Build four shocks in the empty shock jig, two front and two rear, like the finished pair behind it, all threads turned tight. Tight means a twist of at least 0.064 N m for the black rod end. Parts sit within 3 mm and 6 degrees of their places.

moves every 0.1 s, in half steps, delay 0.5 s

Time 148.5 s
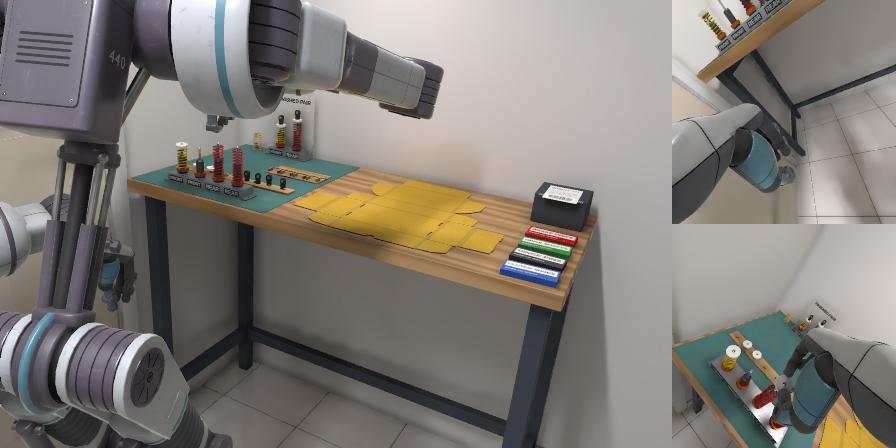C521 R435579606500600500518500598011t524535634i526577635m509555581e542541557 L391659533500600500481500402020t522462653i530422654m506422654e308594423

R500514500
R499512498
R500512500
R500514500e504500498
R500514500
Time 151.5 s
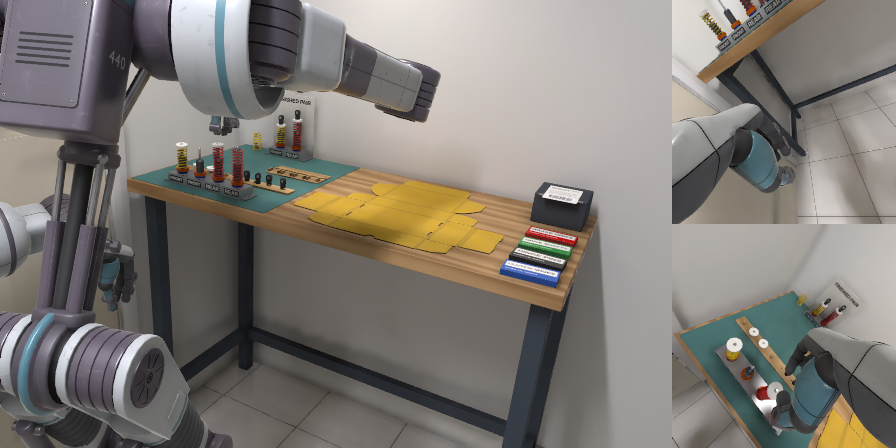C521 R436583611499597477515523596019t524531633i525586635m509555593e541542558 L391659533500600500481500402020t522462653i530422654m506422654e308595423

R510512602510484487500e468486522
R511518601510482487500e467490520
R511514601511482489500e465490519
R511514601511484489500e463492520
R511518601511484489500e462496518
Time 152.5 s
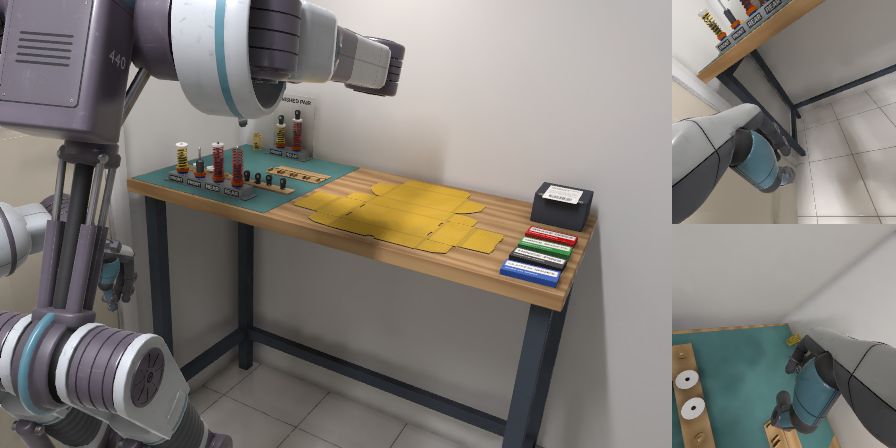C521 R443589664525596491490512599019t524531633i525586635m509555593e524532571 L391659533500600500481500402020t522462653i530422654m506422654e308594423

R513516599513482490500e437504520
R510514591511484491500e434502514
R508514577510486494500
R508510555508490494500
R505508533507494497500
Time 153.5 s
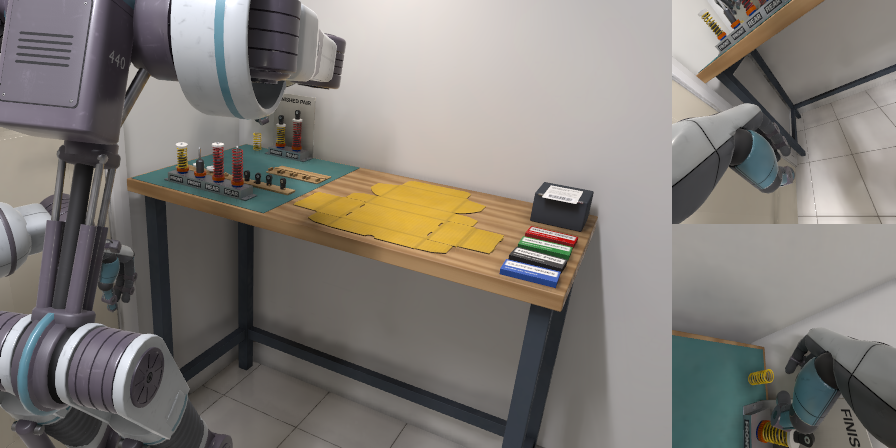C521 R450595712540591514464502593019t524531633i525586635m509555593e493532580 L391659533500600500481500402020t522462653i530422654m506422654e308595423

hold
R488524507
R480548515
R480558510
R492550506
R498538501
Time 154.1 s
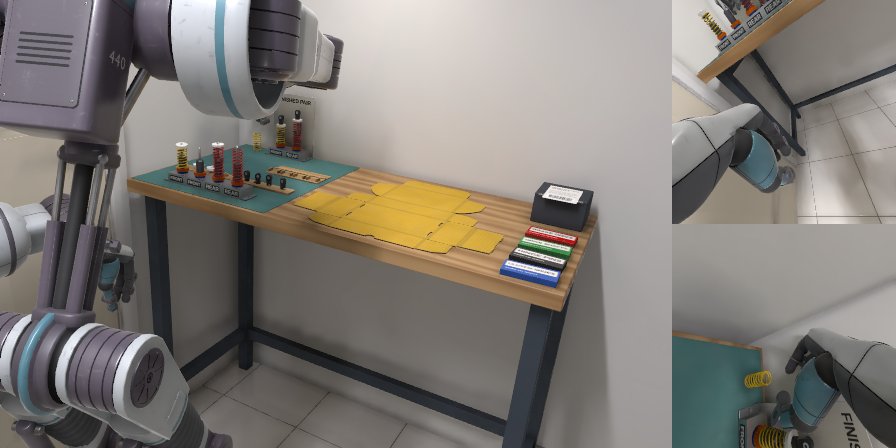C521 R450595713539591516464500593019t524531633i525586635m509555593e492532580 L391659533500600500481500402020t522462653i530422654m506422654e308595423

R502528499
R502514499
hold
R498500501
Rt500502500i500498500
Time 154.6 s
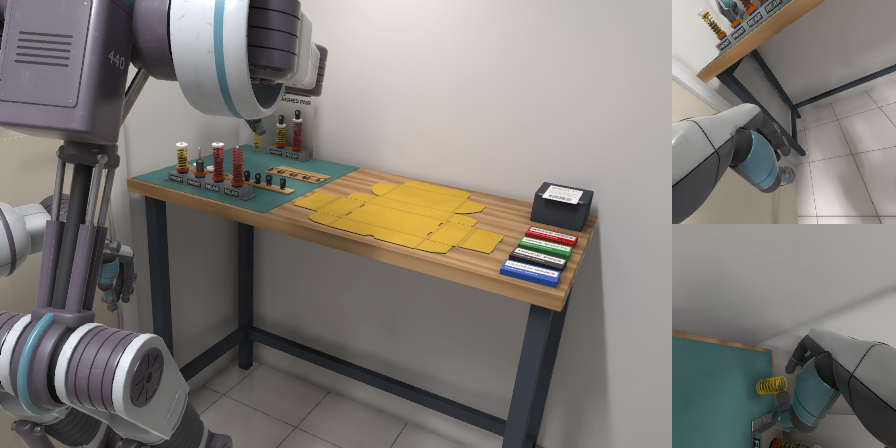C521 R447605715539591515464500593019t524531633i525586635m509555593e483537580 L391659533500600500481500402020t522462653i530422654m506422654e308595423

Rt500505500i500495500
hold
Ri500495500
Ri500495500
Rt500501500
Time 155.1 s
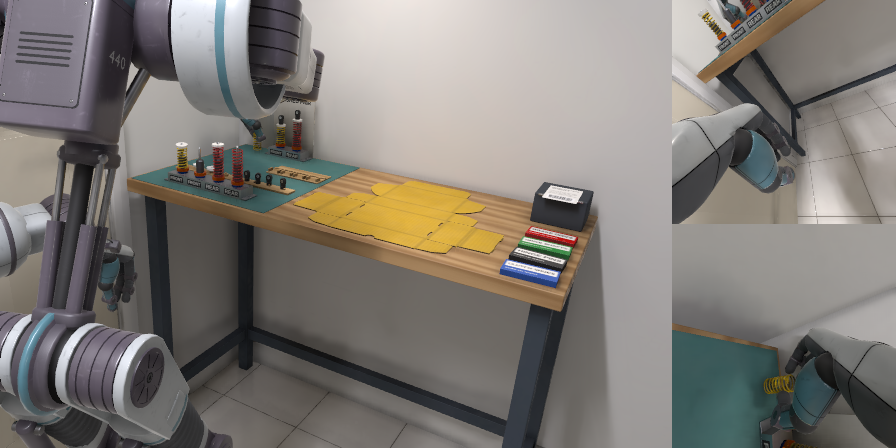C521 R447609715539591516464500593019t524531633i525586635m509555593e481539580 L391659533500600500481500402020t522462653i530422654m506422654e308595423

Rt500498499i500499499
Rt501501499i501499499m500500497
Ri500499499m500499496
Rt500504499i500497499
Rt500503499m500500496
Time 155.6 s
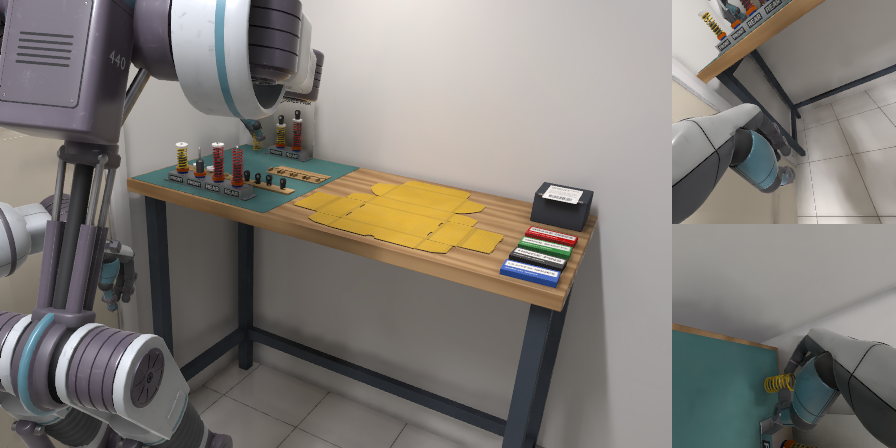C521 R447609715539591516464500593012t524535634i526580635m509555593e481539580 L391659533500600500481500402020t522462653i530422654m506422654e308595423

Rt500503499m500500496
Ri500497499m500500496
R500498500m500500496
R500484500m500500496
R499470498
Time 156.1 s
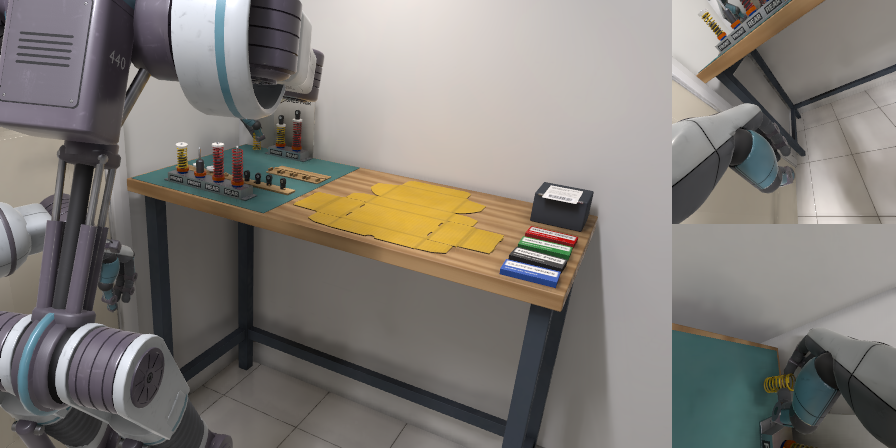C521 R447609715539591516464500593011t524535633i526579635m509554589e481539580 L391659533500600500481500402020t522462653i530422654m506422654e308595423

R497458482m500501498e542474502
R491456458498504501500
R485462433498506501500
R479474411500508500500
R478480399500510500500e579492487
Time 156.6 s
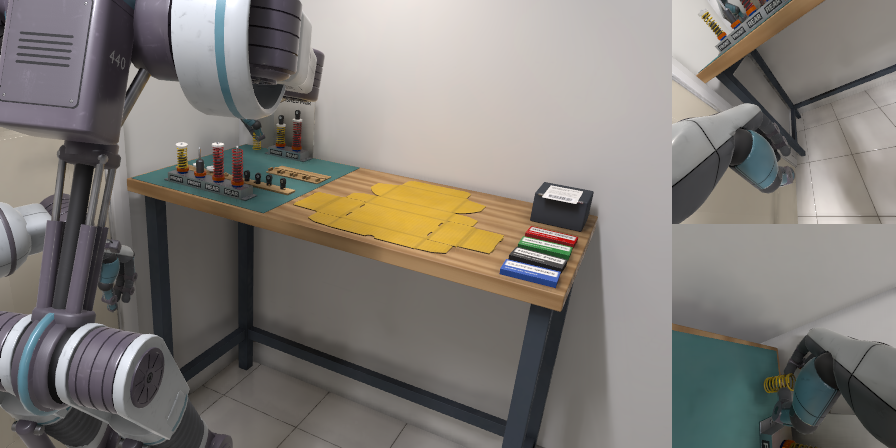C521 R447608715539591516464500593011t524536633i526579635m509554583e482539580 L391659533500600500481500402020t522462653i530422654m506422654e308595423

R477480397498512501500
R475480398497512499500
R473480399496510500500e540494488
R475480398496510500500e535492490
R475480398498512501500e528492490
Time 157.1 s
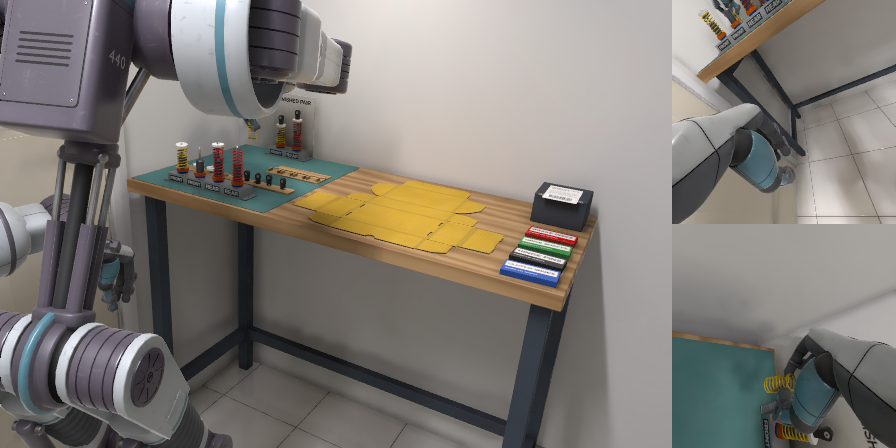C521 R444598702540590515467499594011t524536633i526579635m509555581e499535578 L391659533500600500481500402020t522462653i530422654m506422654e308594423

R475480398498512501500e521496493
R476478400497512499500e516496496
R475482398497510499500e509500496
R473478399497510499500e506498498
R476478400497512499500e500496500
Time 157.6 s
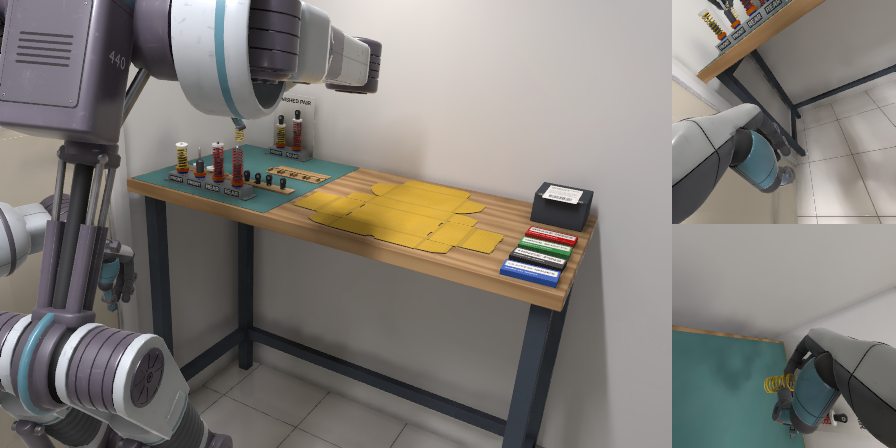C521 R438593675541591511476499597011t524536633i526579635m509555581e514533575 L391659533500600500481500402020t522462653i530422654m506422654e308594423

R476480400497512499500e494500502
R476478400497512499500e491500504
R476480400497510499500e487504505
R477482408497510499500e484492509
R481484421497510499500e481466512
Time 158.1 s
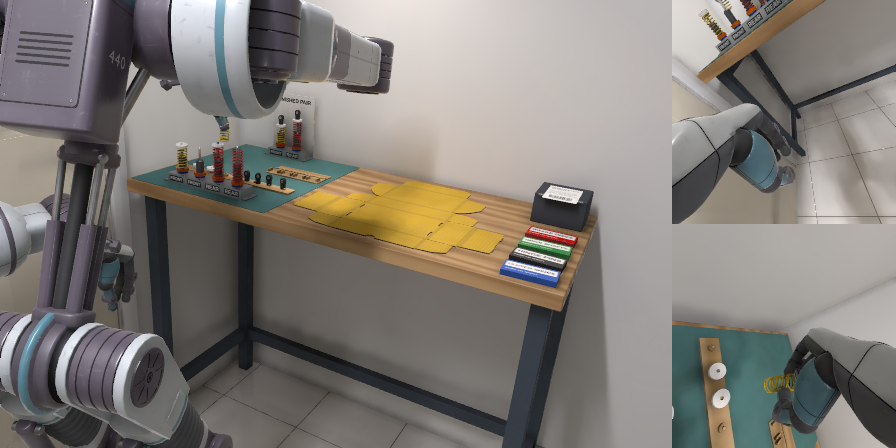C521 R432587649541591508485499599011t524536633i526579635m509555581e519532573 L391659533500600500481500402020t522462653i530422654m506422654e308594423

R485488443e484456513
R490494465497504499500e487466510
R495498483e492484506
hold
hold
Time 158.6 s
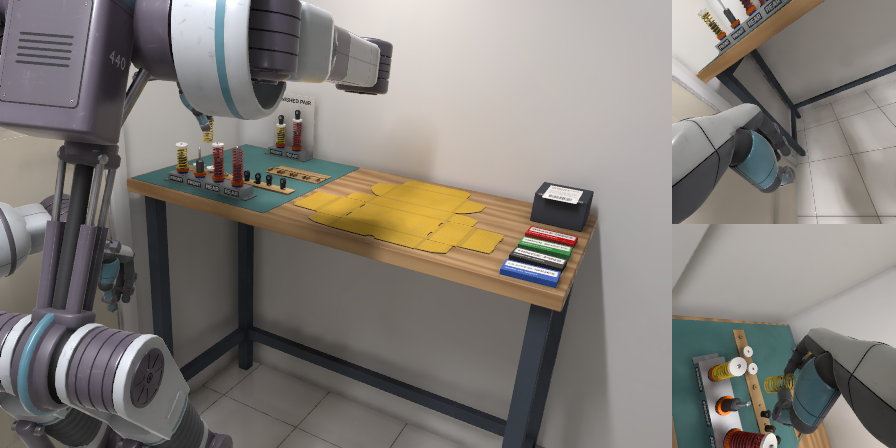C521 R426582623542591504494499600011t524536633i526579635m509555581e518532573 L391659533500600500481500402020t522462653i530422654m506422654e308595423

hold
hold
R496520502497500499500e493486503
R494540502497500497500e486478508
R496548502e487492505
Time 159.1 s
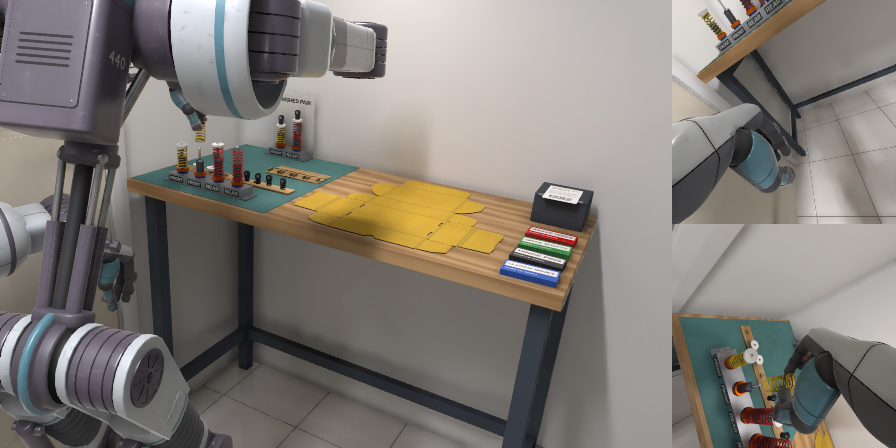C521 R424580614542591502497500600011t524536633i526579635m509555581e516525575 L391659533500600500481500402020t522462653i530422654m506422654e308595423

R497548499e494516500
R498536501e497518499
R500532500
R500532500
R500536500
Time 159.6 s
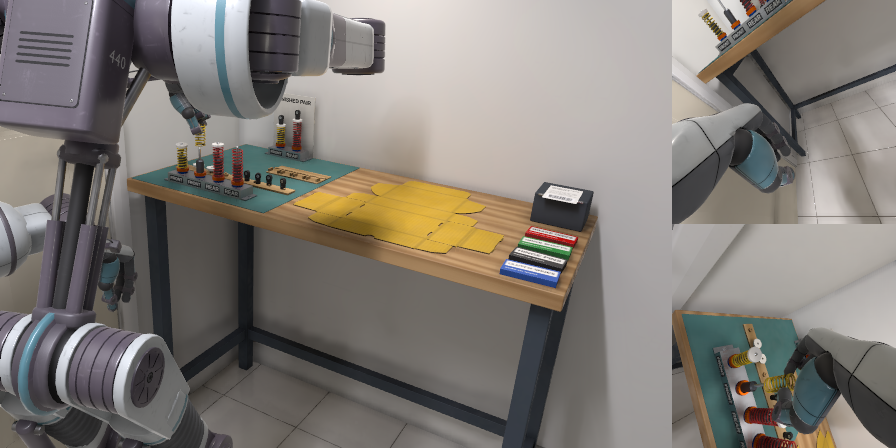C521 R423584614543590500497501600011t524536633i526579635m509555581e514523576 L391659533500600500481500402020t522462653i530422654m506422654e308594423

R500534500
R500524500
R500512500t500501500i500499500
Rt500499500i500501500
hold
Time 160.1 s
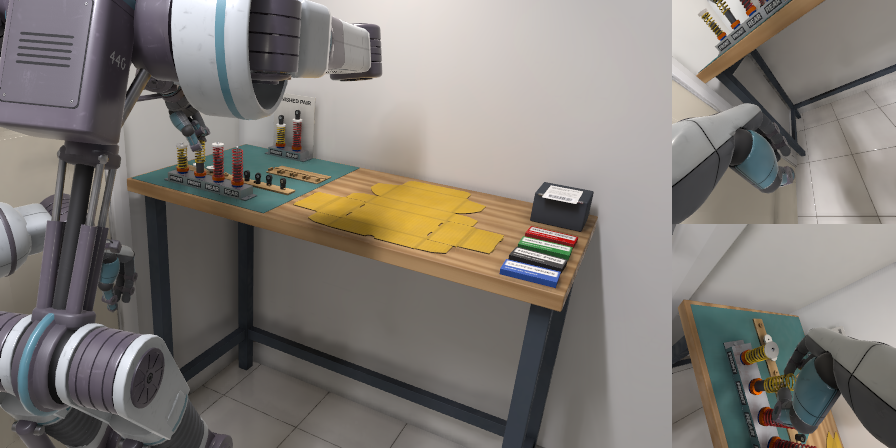C521 R423594614544590500497502600011t524536633i526579635m509555581e513527576 L391659533500600500481500402020t522462653i530422654m506422654e308595423

Rt500499500i500501500
Rt500498500i500501500
Rt500496501i499503500
Rt500496500i499504500
Rt500498500m500500503
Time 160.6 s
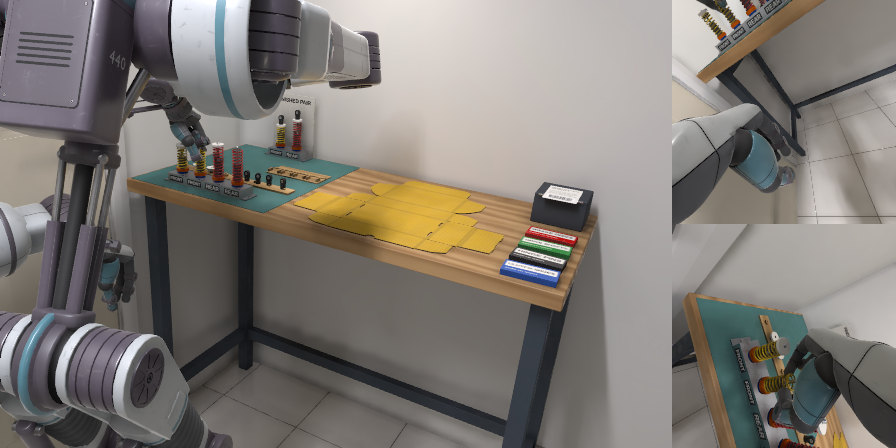C521 R423600614544590500497501600012t524535633i526579635m509555581e513530575 L391659533500600500481500402020t522462653i530422654m506422654e308595423

Ri500502500m500499507
Ri500501500m500499509
Ri500501500m500500507
Rm500500504
Rm500501504
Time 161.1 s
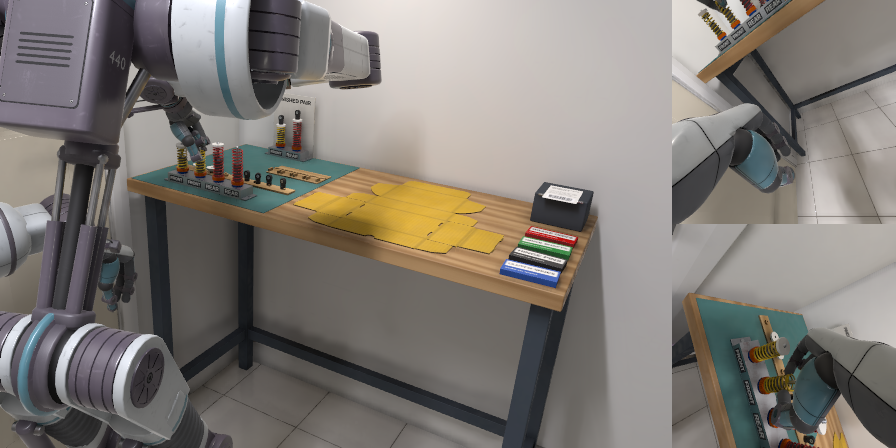C521 R423600614543590500497501600017t524531634i526583635m509555581e513530575 L391659533500600500481500402020t522462653i530422654m506422654e308595423

hold
hold
hold
R499478498
R500456500m500499500e503472503
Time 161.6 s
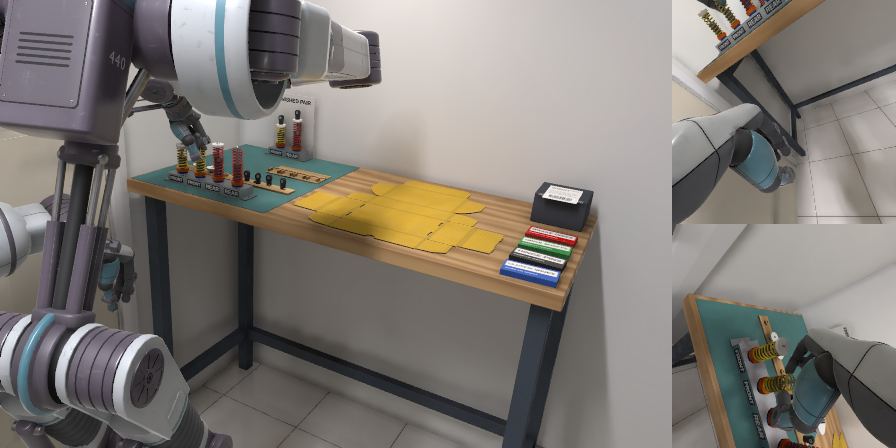C521 R423599614543590500497501600019t524531633i525585635m509554590e513530575 L391659533500600500481500402020t522462653i530422654m506422654e308595423

R493444505500502506500e507468501
R486450508499504513500t500499500i500502500
R477470514499506524500t500497500i499503500
R473492518500508532500
R472502520501508534500
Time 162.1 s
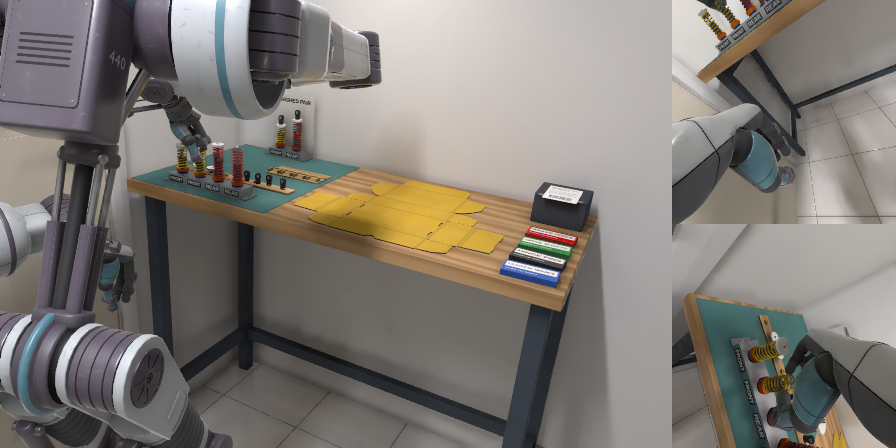C521 R423599614543590500497502600019t524531633i525585635m509555593e513530575 L391659533500600500481500402020t522462653i530422654m506422654e308595423

R470504521503508533500i500501500e521532487
R471504519503508533500e519530488
R476504514503506529500
R485502511502504521500
R490502506501502513500
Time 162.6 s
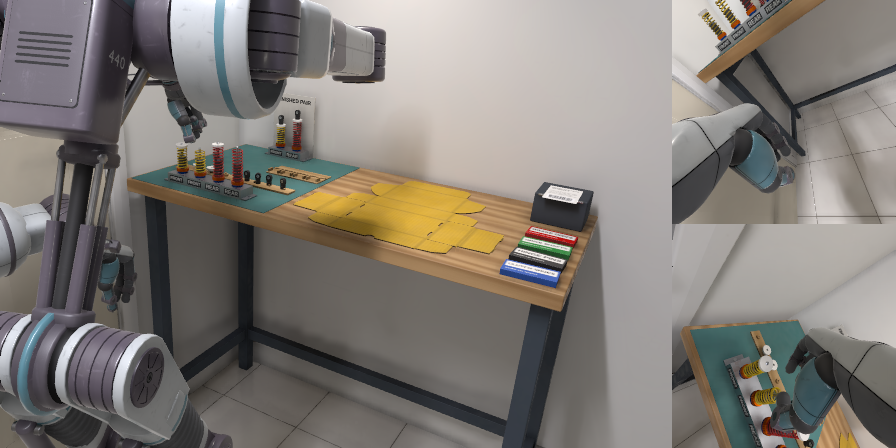C521 R418589617528596498501501600022t524528633i525588635m509554593e516529574 L391659533500600500481500402020t522462653i530422654m506422654e308594423

hold
hold
R500500500
R500500500
hold
